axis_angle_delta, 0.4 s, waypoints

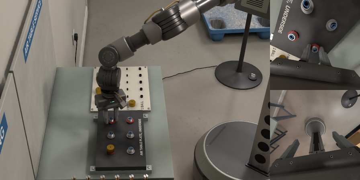R 310 -65 1236, 0 0 -100, 0 -100 0, 110. L 296 805 908, 0 0 -100, 52 85 0, 28. Camera -546 1775 2088, 47 -62 -63, -80 -60 1

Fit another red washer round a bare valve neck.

right position: 0.0 0.0 0.0; rotation: 0.26 -0.07 -0.96 0.1
left position: -0.1 0.0 0.1; rotation: 0.16 0.98 0.08 0.1; gripper: 4.1
